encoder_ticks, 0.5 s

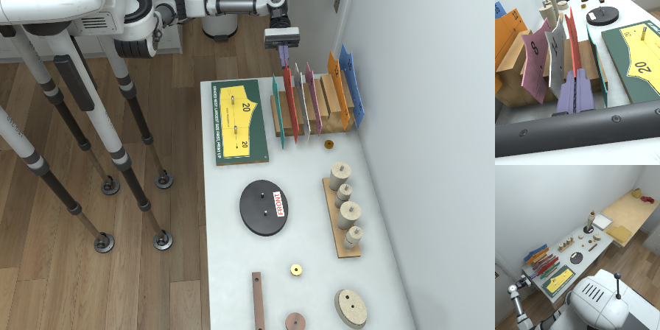R joints -82 66 85 102 42 77 76, 673 34 109, 0 -96 -28, -100 0 0, 1. Torso joints 614. Base. Camera 463 -881 1010, 5 52 -85, 100 -9 1
1116,2796,3019,3205,2528,2919,2915,1,614,0,0,2048

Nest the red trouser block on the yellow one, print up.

1109,2880,2962,3247,2443,2921,2785,0,614,0,0,2048
